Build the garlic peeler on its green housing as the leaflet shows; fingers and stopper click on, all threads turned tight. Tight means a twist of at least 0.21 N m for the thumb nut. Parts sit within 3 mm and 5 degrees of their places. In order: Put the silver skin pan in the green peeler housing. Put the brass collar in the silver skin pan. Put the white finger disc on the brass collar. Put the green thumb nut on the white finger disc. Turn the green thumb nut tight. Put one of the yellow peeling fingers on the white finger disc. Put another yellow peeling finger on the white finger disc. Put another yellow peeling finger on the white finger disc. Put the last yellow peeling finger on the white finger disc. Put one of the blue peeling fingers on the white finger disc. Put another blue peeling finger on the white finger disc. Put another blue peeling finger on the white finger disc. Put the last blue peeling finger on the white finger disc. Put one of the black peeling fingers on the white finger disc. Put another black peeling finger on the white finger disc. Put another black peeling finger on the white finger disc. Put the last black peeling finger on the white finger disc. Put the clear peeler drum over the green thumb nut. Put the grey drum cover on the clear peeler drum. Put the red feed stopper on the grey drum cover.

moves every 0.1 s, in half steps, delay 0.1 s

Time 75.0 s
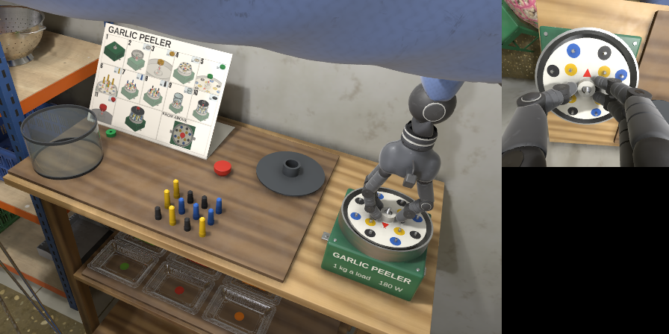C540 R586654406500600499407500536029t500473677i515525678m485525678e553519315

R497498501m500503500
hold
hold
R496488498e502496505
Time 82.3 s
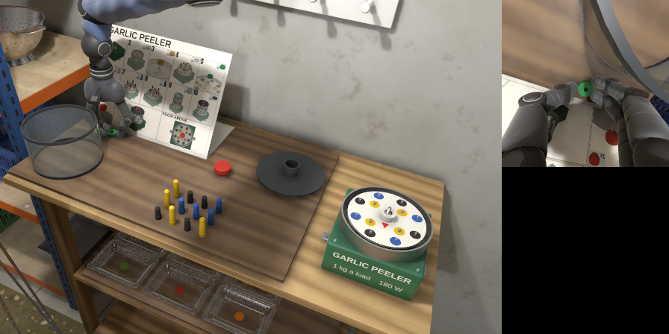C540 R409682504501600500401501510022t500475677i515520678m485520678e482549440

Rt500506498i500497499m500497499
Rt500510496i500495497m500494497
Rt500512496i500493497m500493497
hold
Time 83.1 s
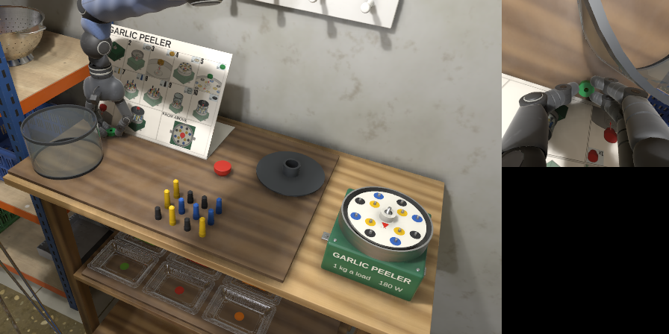C540 R409679504500600500401500510018t500478677i515518678m485519678e482549440

R498416499500498500500e518446505
R502414496500488500500e518440505
R509426491498478499500
R523438487497470501500
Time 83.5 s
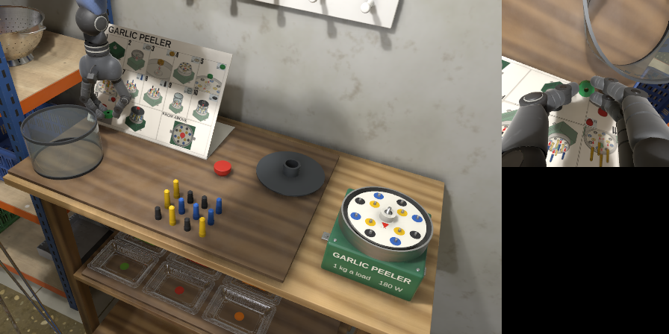C540 R410663503500600501400500504018t500478677i515518678m485519678e486538440

R536450479497464501500
R555460468500464500500
R568466457500464500500
R581474450500466500500
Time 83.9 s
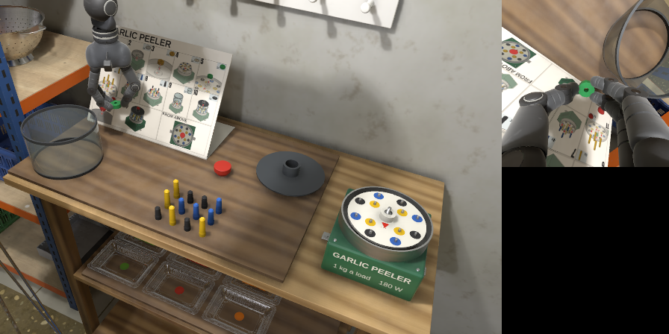C540 R419653498500600501402500478018t500478677i515518678m485519678e495527436

R587482447498468499500e574464442
R592486447498466499500e570464440
R588490449498464499500e568470436
R586492448498464499500e563470436
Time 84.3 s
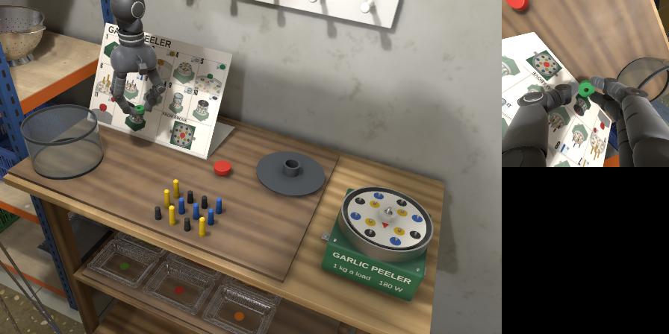C540 R439649487500600501411500454018t500478677i515518678m485519678e510519424

R584492447498464499500e558468433
R586492448498464499500e555472434
R587490451500464500500e555468430
R584496447500464500500
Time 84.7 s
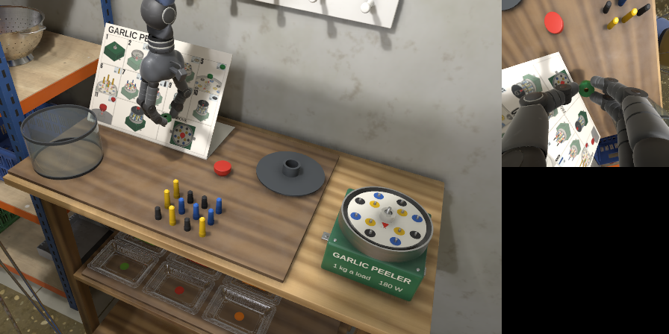C540 R458648475500600500427500431018t500478677i515518678m485519678e523511410

R588488449498464499500
R586490448498464499500
R585492450498464499500e540474429
R586492448498464499500e540472424
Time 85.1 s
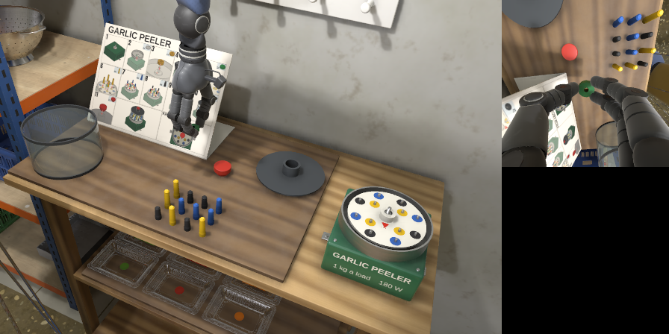C540 R478647464500600500449500414018t500478677i515518678m485519678e534506394

R588490449500464500500e535472426
R586490448500464500500e534472423
R584492447500464500500e531484421
R586490448499464497500e535508408
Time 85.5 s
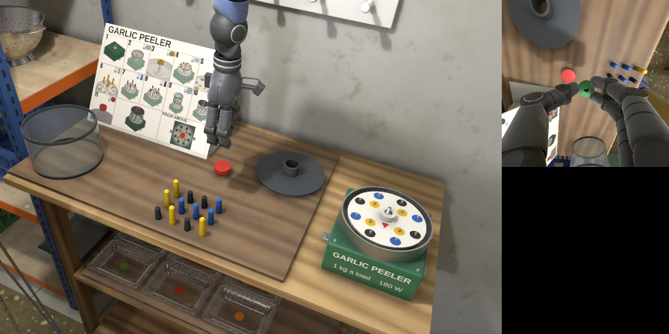C540 R497645452499600500474500403018t500478677i515518678m485519678e542499377

R586492448499464497500e532514410
R588488449498464499500e524494420
R585490450500464500500e522504416
R585492450501464498500e521516409
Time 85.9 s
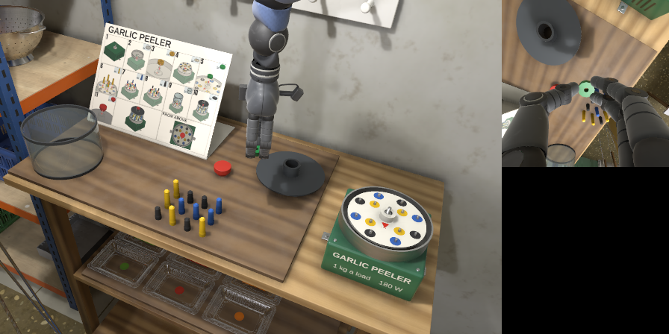C540 R517643441500600500502500400018t500478677i515518678m485519678e548498359

R586492448499464497500
R586490448498464499500e513510425
R586488448500464500500e512516418
R586492448500464500500
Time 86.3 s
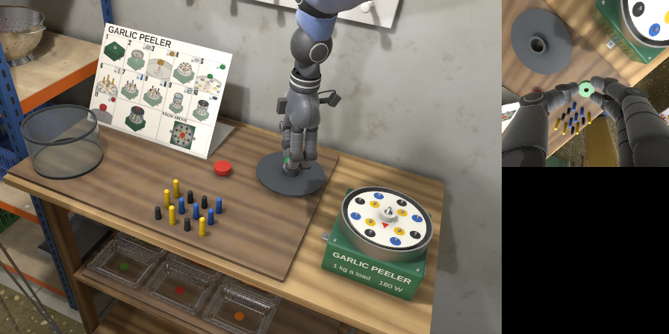C540 R536642430499600500528500404018t500478677i515518678m485519678e552500341

R586492448499464497500
R585490450499464497500
R585488450501462498500
R586488448500462500500e500502448
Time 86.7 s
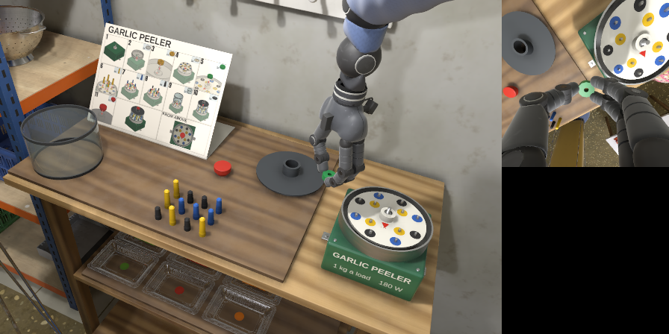C540 R555641418500600500554500416018t500478677i515518678m485519678e553499327

R586490448498464499500e500514453
R586494448499466497500
R581500450499466497500
R560510464499470497500
